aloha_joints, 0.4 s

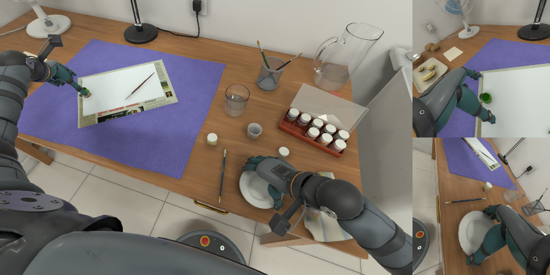R joints 20 49 -48 136 39 -68 16, 314 -66 777, 0 0 -100, 64 77 0, 96, tips 15 -18 119, 21 110 122, 4 107 125, -13 105 121, -28 102 103. L joints 21 64 1 55 53 -53 37, 456 625 817, 30 -17 -94, -50 -87 0, 96, tips 15 12 123, 24 -105 125, 6 -106 126, -10 -40 66, -22 -39 60. Torso joints 655. Camera 118 24 1281, 50 17 -85, 32 -95 0
[0.367, 1.111, 0.015, 0.964, 0.921, -0.917, 0.641, 1.00, 0.015, 0.012, 0.123, 0.024, -0.105, 0.125, 0.006, -0.106, 0.126, -0.010, -0.040, 0.066, -0.022, -0.039, 0.060, 0.351, 0.852, -0.832, 2.380, 0.681, -1.193, 0.281, 1.00, 0.015, -0.018, 0.119, 0.021, 0.110, 0.122, 0.004, 0.107, 0.125, -0.013, 0.105, 0.121, -0.028, 0.102, 0.103, 0.655]

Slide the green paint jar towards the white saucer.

[0.358, 1.101, 0.016, 0.956, 0.919, -0.901, 0.638, 0.74, 0.015, -0.005, 0.125, 0.023, -0.090, 0.126, 0.006, -0.090, 0.126, -0.010, -0.041, 0.065, -0.021, -0.039, 0.060, 0.403, 0.794, -0.840, 2.398, 0.683, -1.278, 0.313, 1.00, 0.012, -0.010, 0.121, 0.021, 0.102, 0.124, 0.004, 0.100, 0.126, -0.012, 0.100, 0.122, -0.028, 0.102, 0.103, 0.655]
